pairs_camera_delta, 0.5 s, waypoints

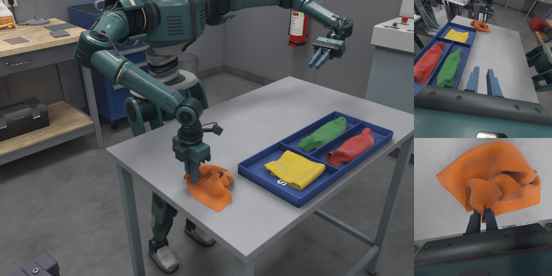R -42 113 1087, 1 87 50, 67 36 -65, 12. L 398 -270 1393, -62 74 -27, -68 -33 65, 18. Base. Camera 665, -2 -87 -49

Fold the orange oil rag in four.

R: position x=+2 y=-43 z=-22 rotation rx=+0.5 ry=+0.3 rz=-0.5 grip=-5 | L: position x=-3 y=+0 z=+0 rotation rx=+0.1 ry=+0.0 rz=-0.1 grip=+4 | base forward=+0 left=+1 turn_left=+0.0
